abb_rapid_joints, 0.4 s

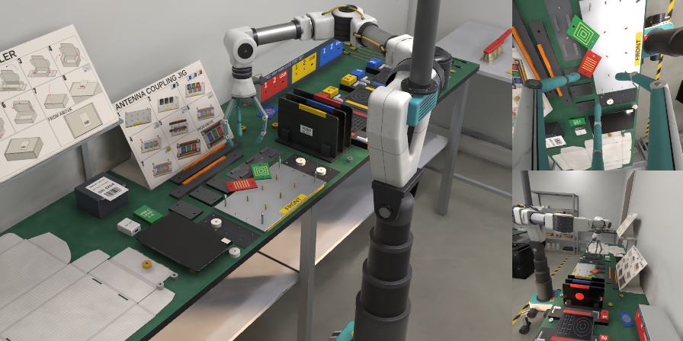R joints 90 33 -93 86 -84 85 96, 536 -52 186, -7 10 -99, -72 69 12, 80, tips 0 -47 200, 40 23 200, -40 23 200. Torso joints 413. Base. Camera -590 1569 1368, 46 -70 -55, -83 -55 0
MoveAbsJ [90.4,32.5,-92.8,85.5,-83.5,84.7,96.3], vmax, fine, tool0;
g_MoveTo 80.2;
Set_thumb [0.0,-46.7,200.0];
Set_index [40.0,23.4,199.6];
Set_middle [-40.0,23.4,199.7];
Set_torso [412.7];
Set_base [0.0,0.0,0.0];

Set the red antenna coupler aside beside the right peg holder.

MoveAbsJ [93.2,30.5,-96.3,84.5,-84.2,85.0,95.8], vmax, fine, tool0;
g_MoveTo 79.7;
Set_thumb [0.0,-47.2,199.8];
Set_index [39.7,23.3,199.6];
Set_middle [-39.7,23.3,199.6];
Set_torso [410.4];
